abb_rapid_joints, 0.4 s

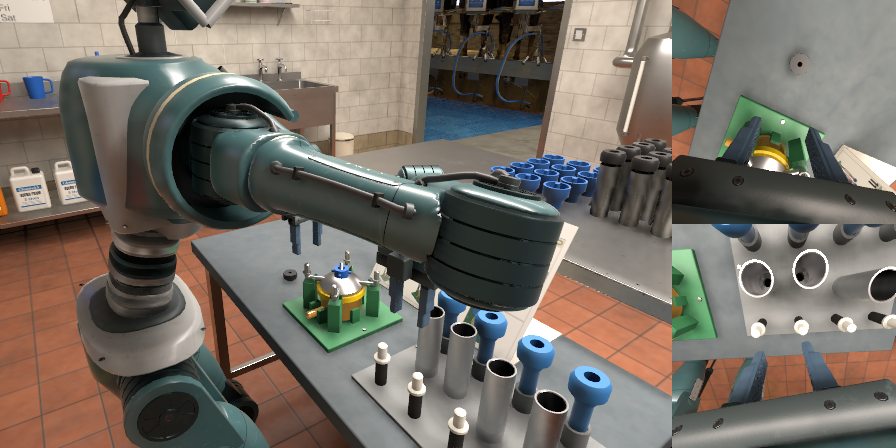R joints 85 77 -101 136 -102 80 50, 300 -280 184, 0 0 -100, 17 -99 0, 44. L joints 80 39 -106 120 72 -75 8, 343 125 123, 0 0 -100, 97 23 0, 56. Torso joints 433. Base. Camera -132 -722 601, 50 76 -40, 84 -55 1
T_ROB_R: MoveAbsJ [84.6,77.4,-100.6,136.4,-102.4,79.8,50.3], vmax, fine, tool0;
T_ROB_R: g_MoveTo 44.1;
T_ROB_L: MoveAbsJ [80.3,39.3,-105.8,120.5,72.2,-75.3,8.1], vmax, fine, tool0;
T_ROB_L: g_MoveTo 55.8;
Set_torso [433.3];
Set_base [0.0,0.0,0.0];

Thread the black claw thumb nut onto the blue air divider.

T_ROB_L: MoveAbsJ [73.4,50.6,-110.0,119.0,63.3,-67.6,6.8], vmax, fine, tool0;
Set_base [0.0,0.1,0.0];
